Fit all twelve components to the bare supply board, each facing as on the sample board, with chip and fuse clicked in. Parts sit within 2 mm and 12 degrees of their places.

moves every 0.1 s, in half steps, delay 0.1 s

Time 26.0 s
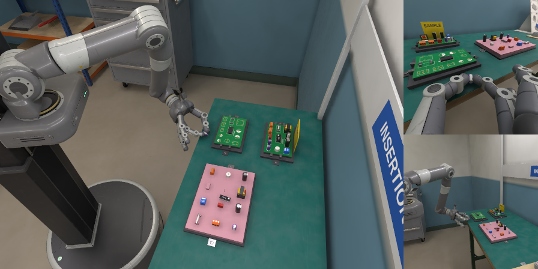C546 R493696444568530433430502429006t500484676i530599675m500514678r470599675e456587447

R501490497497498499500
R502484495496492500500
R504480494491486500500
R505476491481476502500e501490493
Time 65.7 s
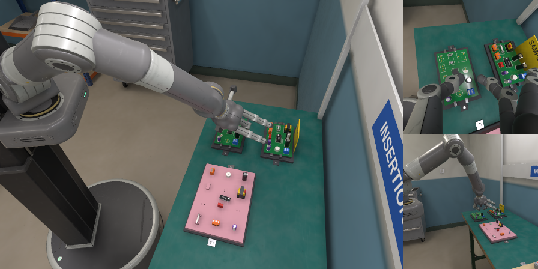C546 R527677432539581545584490446033t500471678i530622659m500528680r470625657e439553364

Rt500452496m500549495
hold
Rt500485494
hold
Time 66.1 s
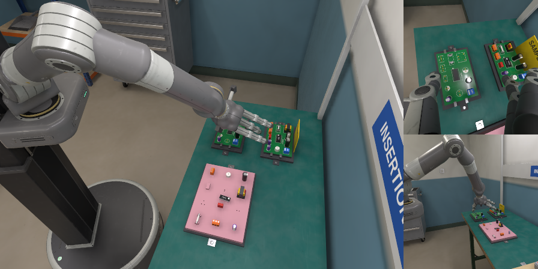C546 R527677432539581545584490446148t500415679i530622659m500587680r470625657e439553364

hold
Rt500501498m500499499
Rt500516505m500483505
Rt500530508m500479506
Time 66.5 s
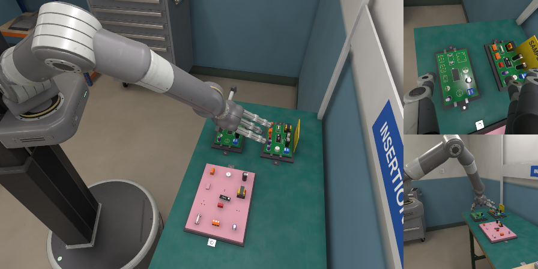C546 R527677432539581545584490446152t500410676i530622659m500590678r470625657e439553364

Rt500531508m500479506
Rt500524505m500478504
Rt500515501m500478502
Rt500510500m500480501
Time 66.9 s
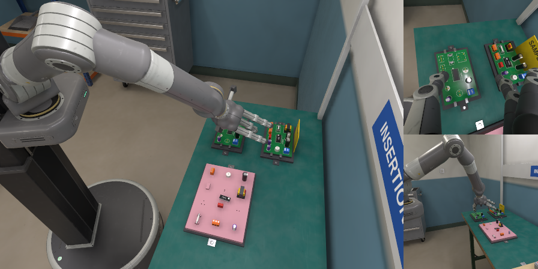C546 R527677432539581545584490446103t500439684i530622659m500566685r470625657e439553364

Rt500509499m500485500
Rt500510498m500488499
Rt500512497m500491498
Rt500513496m500493498
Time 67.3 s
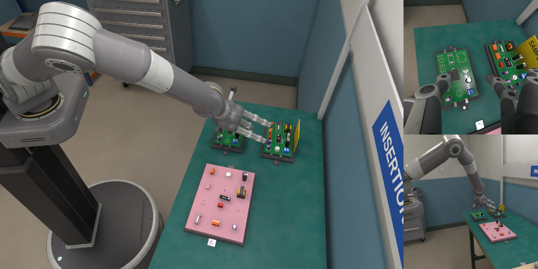C546 R527677432539581545584490446071t500450684i530622659m500544686r470625657e439553364

Rt500513496m500494498
Rt500490495i500503498m500503490
R500502496t500489495m500497476
R497504486498500501500t500495488
